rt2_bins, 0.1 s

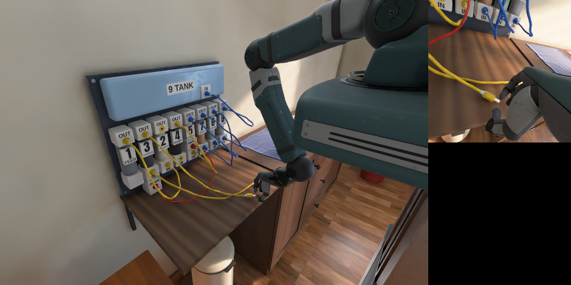R 325 -40 23, 20 27 -94, 77 -64 -2, 11, tips 17 28 106, 17 65 108, 6 43 74. Camera 13 476 550, 64 -62 -45, -70 -71 -2

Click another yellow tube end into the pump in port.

0 127 127 127 128 128 128 226 128 128 128 128 128 128 128 128 128
